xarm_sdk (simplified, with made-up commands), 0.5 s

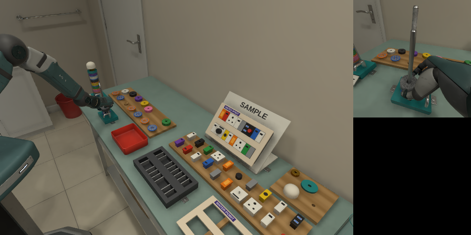R 130 664 65, -40 42 -81, 73 69 0, 28, tips 15 17 124, 14 75 125, 6 44 63. Base. Camera 762 -243 718, -19 79 -58, 98 22 -1
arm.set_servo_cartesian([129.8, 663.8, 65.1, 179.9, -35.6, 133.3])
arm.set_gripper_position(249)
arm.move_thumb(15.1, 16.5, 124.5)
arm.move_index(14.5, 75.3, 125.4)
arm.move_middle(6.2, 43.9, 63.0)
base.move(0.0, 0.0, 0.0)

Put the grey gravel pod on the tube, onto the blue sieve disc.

arm.set_servo_cartesian([130.4, 663.5, 46.9, 179.8, -35.7, 133.4])
arm.set_gripper_position(297)
arm.move_thumb(15.0, 11.8, 124.4)
arm.move_index(14.5, 79.9, 125.5)
arm.move_middle(6.2, 44.0, 63.0)
base.move(-0.1, 0.0, 0.0)
